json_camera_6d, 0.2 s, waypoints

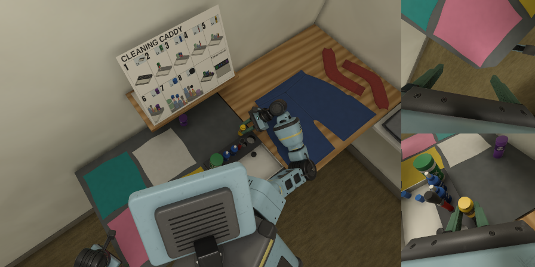R 215 -22 1208, -68 47 56, -30 -88 37, 27. L -334 475 911, -1 40 92, 85 48 -20, 110. Base. Camera 1210, 0 -40 -92
{"right": {"position": [0.215, -0.022, 1.208], "rotation": [-0.669, -0.086, -0.738, -0.298, -0.879, 0.372], "gripper": 0.027}, "left": {"position": [-0.334, 0.475, 0.911], "rotation": [0.519, -0.782, 0.345, 0.855, 0.477, -0.204], "gripper": 0.110}, "base": [0.000, 0.000, 0.000]}

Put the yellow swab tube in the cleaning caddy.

{"right": {"position": [0.224, 0.008, 1.200], "rotation": [-0.638, -0.019, -0.770, -0.412, -0.836, 0.362], "gripper": 0.023}, "left": {"position": [-0.334, 0.475, 0.911], "rotation": [0.519, -0.782, 0.345, 0.855, 0.477, -0.204], "gripper": 0.110}, "base": [0.000, 0.000, 0.000]}
